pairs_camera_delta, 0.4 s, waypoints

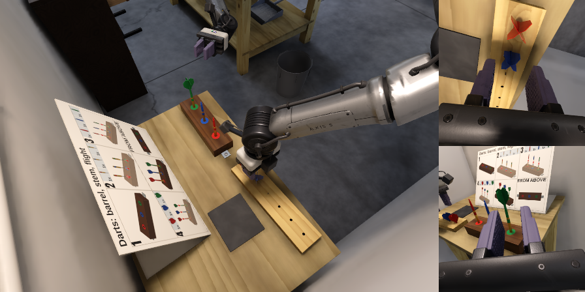R -57 -307 821, -45 70 -55, -89 -36 28, 24. L 97 54 662, 7 51 86, 79 -56 27, 43. Camera 702, -6 -51 -86

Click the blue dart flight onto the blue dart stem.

R: position x=+0 y=+0 z=+0 | L: position x=+6 y=+13 z=+5 rotation rx=-0.1 ry=+0.9 rz=+1.5
